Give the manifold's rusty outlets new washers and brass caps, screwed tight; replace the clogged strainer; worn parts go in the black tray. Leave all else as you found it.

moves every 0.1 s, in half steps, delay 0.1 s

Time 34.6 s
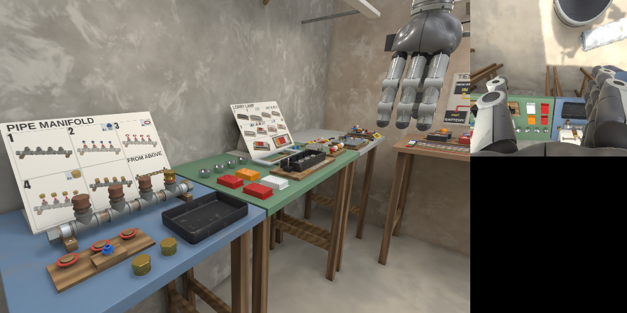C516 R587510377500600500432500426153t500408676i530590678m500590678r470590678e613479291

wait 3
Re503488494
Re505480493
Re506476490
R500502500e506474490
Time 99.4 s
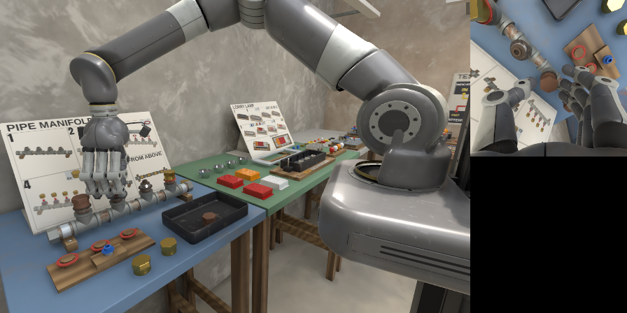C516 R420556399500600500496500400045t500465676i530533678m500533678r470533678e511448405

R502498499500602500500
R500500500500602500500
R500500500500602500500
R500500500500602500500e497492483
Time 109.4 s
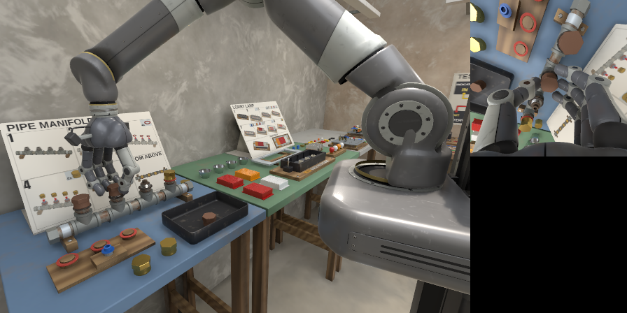C516 R421556399500600500401500516029t500475675i530519676m500527678r470519676e509442393

R498498501500396500500t500510497
R498498501500396500500t500509498i500501501m500490498r500501501
R497498499500396500500t500507498i500502501m500492498r500502501e503514530
R497498499500396500500t500506498
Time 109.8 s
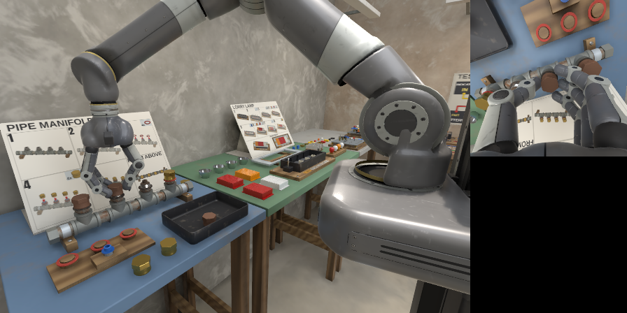C516 R421555399499600500419500441030t500474676i530519677m500527678r470519677e510444398

R497498499500396500500t500505499i500502501m500494499r500502501
R499498498502398499500t500503499i500503501r500503501
R499498498502398499500m500495499
R499500498500398500500t500502499i500503500r500503500
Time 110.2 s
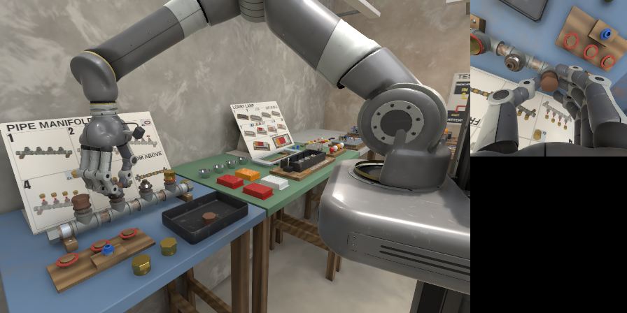C516 R420555399500600500485500401031t500473676i530522678m500527679r470522678e511447403

R500500500500400500500
R502500499500400500500t500504499i500501500m500494498r500501500e504520532
R502500499500400500500t500507498i500499500m500493498r500499500e508540558
R500500500500414500500t500505499m500496499e507550565
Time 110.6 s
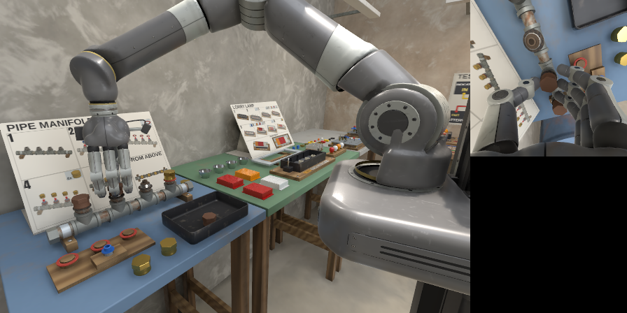C516 R420555399500600500550500414031t500472676i530523677m500526678r470523677e512449408

R500500500500452500500t500501500i500499500m500499500r500499500
Rt500499500i500502500m500502500r500502500
R502500499500504500500t500497500i500504500m500503500r500504500
R502500499500522500500t500496500i500505500m500504500r500505500
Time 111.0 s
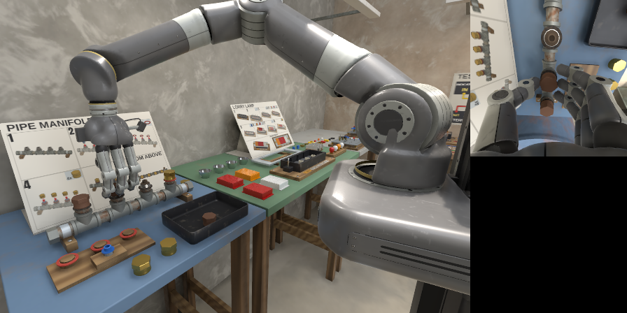C516 R420555399500600500574500433033t500472676i530523677m500527679r470523677e513455416

R502500499500558500500t500494500i500506500m500506500r500506500e493468460
R500500500500588500500t500494500i500507501r500507501e490452434
R499496498500600500500
R501498502500604500500
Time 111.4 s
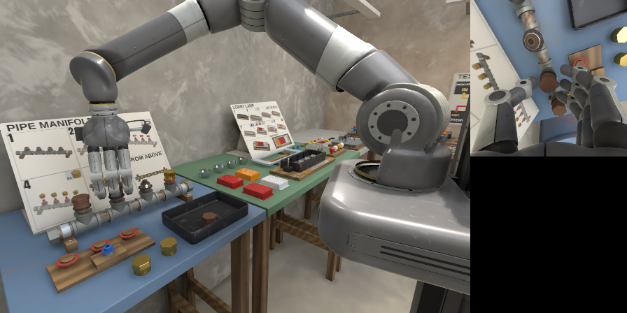C516 R420555398500600500524500403045t500465676i530531678m500533679r470531678e512448406

R500500504500604500500i500502500m500500499r500502500
R500500500500602500500
R499498498500602500500
R502500499500602500500t500500499
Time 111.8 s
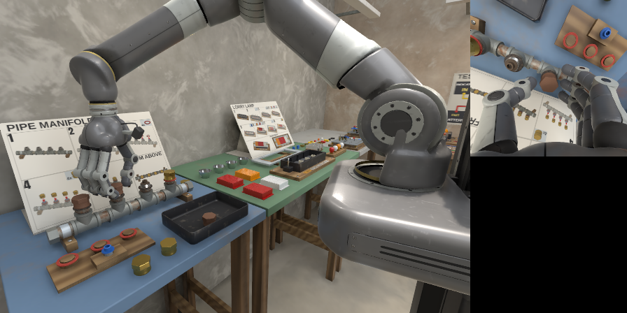C516 R420555399500600500456500410046t500464676i530533678m500533678r470533678e511446402

R501500502500602500500
R500498500500602500500
R499500498500602500500
R502500499500602500500
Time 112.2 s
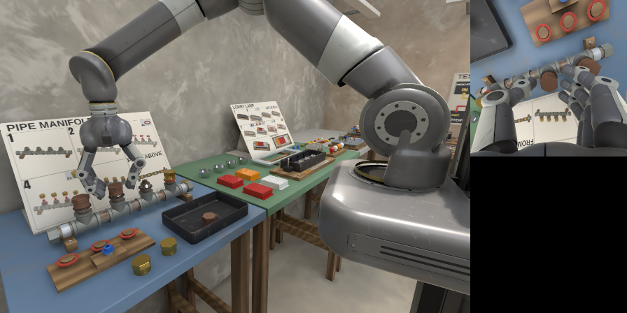C516 R420555399500600500403500477046t500464676i530533678m500533678r470533678e509444395

R500500500500602500500e499492482
R500500500501602502500
R500500500500602500500
R502500499498602501500
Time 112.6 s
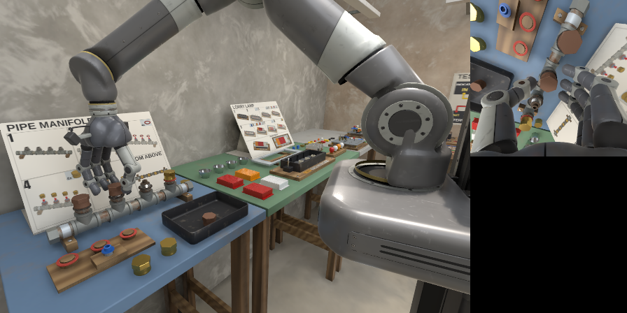C516 R420555399500600500415500553046t500464676i530533678m500533678r470533678e508442390

R500498500501602502500
R501498502500604500500
R500500500500606500500
R500502500500606500500
